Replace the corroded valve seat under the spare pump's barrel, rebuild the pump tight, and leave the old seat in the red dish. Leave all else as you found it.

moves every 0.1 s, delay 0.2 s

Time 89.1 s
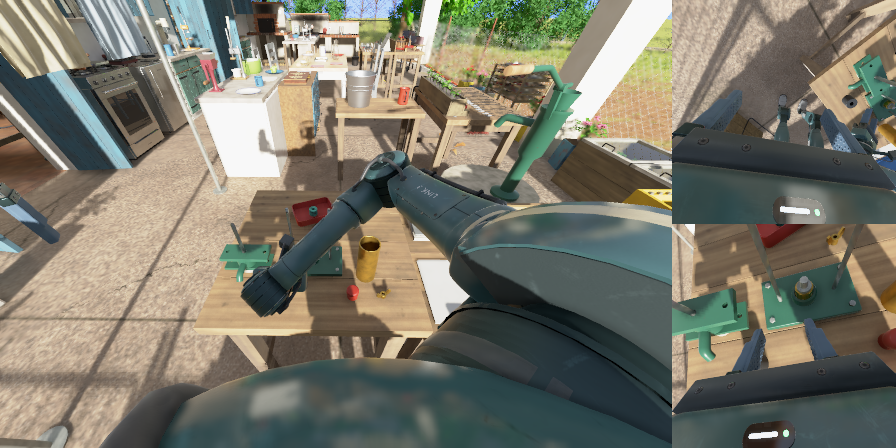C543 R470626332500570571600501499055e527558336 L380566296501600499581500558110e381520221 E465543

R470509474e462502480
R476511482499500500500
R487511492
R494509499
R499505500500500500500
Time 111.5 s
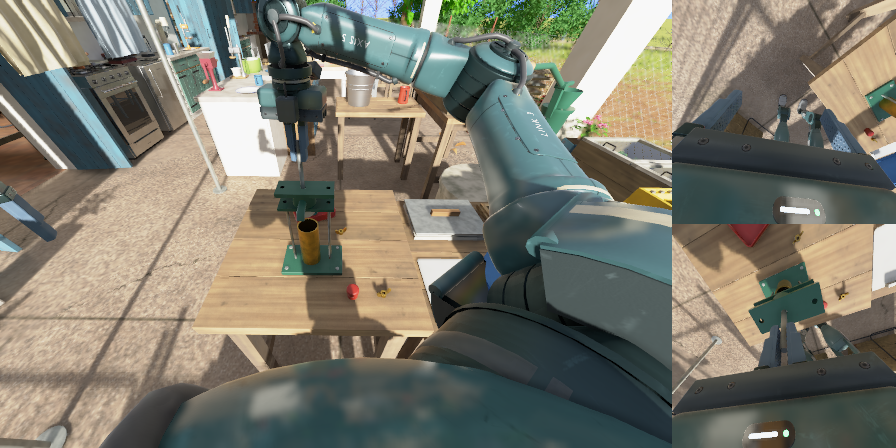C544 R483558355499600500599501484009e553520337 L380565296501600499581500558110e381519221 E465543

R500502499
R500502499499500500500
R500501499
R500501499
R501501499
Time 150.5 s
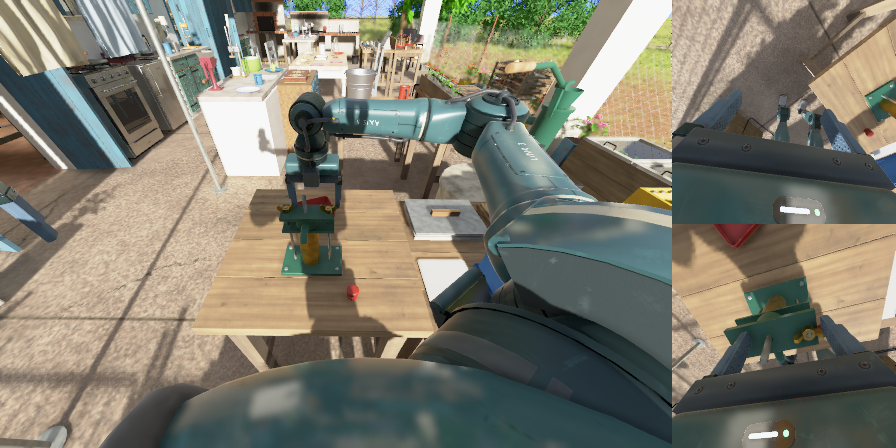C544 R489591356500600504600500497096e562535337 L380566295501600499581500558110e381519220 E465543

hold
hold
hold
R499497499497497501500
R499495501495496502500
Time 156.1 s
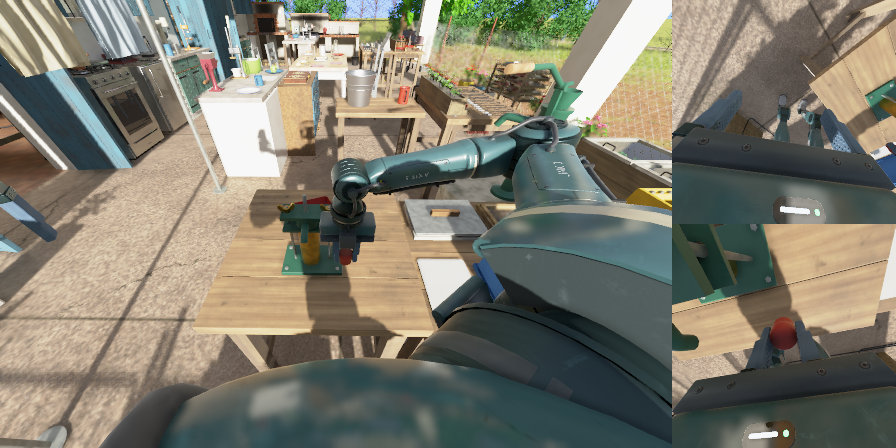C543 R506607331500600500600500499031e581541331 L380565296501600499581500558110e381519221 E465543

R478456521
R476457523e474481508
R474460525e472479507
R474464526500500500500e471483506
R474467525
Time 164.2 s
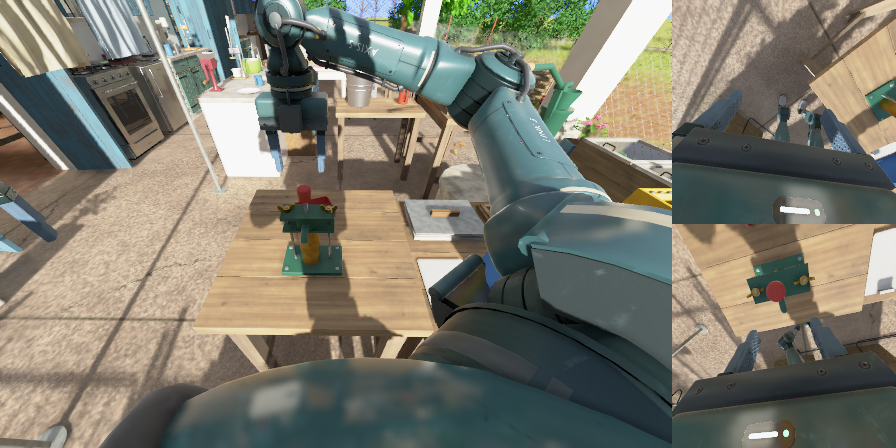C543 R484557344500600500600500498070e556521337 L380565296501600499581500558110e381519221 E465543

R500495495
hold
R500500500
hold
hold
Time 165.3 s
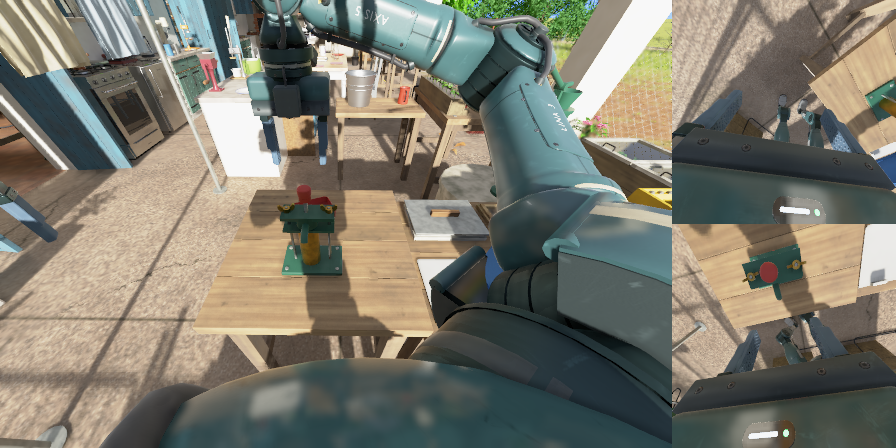C543 R486550338501600499600499498070e557516335 L380565296501600499581500558110e381519221 E465543

done
